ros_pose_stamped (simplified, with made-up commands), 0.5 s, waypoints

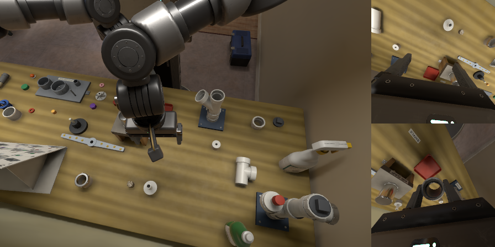R 321 30 179, 4 23 -97, -81 57 11, 49. L 552 94 231, 0 0 -100, 3 -100 0, 104. Base. Camera 746 180 723, -45 -2 -89, -4 100 -1
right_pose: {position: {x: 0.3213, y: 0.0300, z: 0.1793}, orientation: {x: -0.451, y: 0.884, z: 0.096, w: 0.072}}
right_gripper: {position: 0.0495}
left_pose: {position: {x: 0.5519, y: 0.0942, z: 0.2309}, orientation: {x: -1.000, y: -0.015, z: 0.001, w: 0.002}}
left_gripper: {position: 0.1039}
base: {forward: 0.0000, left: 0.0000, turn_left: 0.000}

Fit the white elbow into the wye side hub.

right_pose: {position: {x: 0.3254, y: 0.0634, z: 0.1951}, orientation: {x: -0.171, y: 0.968, z: 0.174, w: 0.060}}
right_gripper: {position: 0.0370}
left_pose: {position: {x: 0.5518, y: 0.0941, z: 0.2308}, orientation: {x: -1.000, y: -0.015, z: 0.001, w: 0.002}}
base: {forward: 0.0000, left: 0.0000, turn_left: 0.001}
